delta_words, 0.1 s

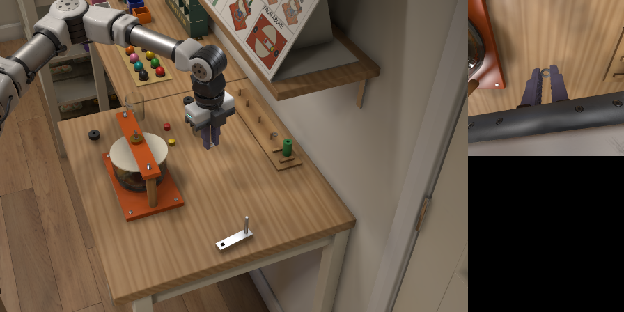R -41 933 1084, 2 100 0, 80 -1 61, 14. Base. Camera 1028, 1 67 74, 100 -2 0

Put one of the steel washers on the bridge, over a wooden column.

R left 40 up 26 near 28 ccw 3 tipleft 1 close 4 B500500500
